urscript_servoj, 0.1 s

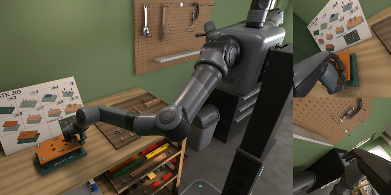R joints 50 105 -62 134 44 -97 105, 473 -471 359, -5 -36 -93, 49 -82 29, 96, tips 17 -13 122, 29 106 123, 6 107 125, -18 107 121. L joints -13 56 3 86 44 -42 21, 462 628 79, -1 2 -100, -92 -39 0, 4, tips 17 -32 108, 25 -61 109, 6 -44 75, -13 -41 66. Torso joints 844. Base. Camera -226 828 687, 64 -59 -49, -67 -74 1
servoj([0.8666, 1.8346, -1.0881, 2.3314, 0.7684, -1.6973, 1.8389]) # right
rq_move(0) # right
set_thumb([0.017, -0.013, 0.122]) # right
set_index([0.029, 0.106, 0.123]) # right
set_middle([0.006, 0.107, 0.125]) # right
set_ring([-0.018, 0.107, 0.121]) # right
servoj([-0.2238, 0.9829, 0.0445, 1.4983, 0.7624, -0.7416, 0.3724]) # left
rq_move(243) # left
set_thumb([0.017, -0.032, 0.108]) # left
set_index([0.025, -0.061, 0.109]) # left
set_middle([0.006, -0.044, 0.075]) # left
set_ring([-0.013, -0.041, 0.066]) # left
set_torso([0.844])
set_base([0.000, 0.000, 0.0000])

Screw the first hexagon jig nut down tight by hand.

servoj([0.8665, 1.8322, -1.0880, 2.3268, 0.7678, -1.6954, 1.8370]) # right
set_index([0.029, 0.106, 0.124]) # right
servoj([-0.2249, 0.9833, 0.0453, 1.4976, 0.7629, -0.7400, 0.3716]) # left
set_thumb([0.017, -0.031, 0.108]) # left
set_index([0.026, -0.061, 0.108]) # left
set_ring([-0.013, -0.041, 0.065]) # left
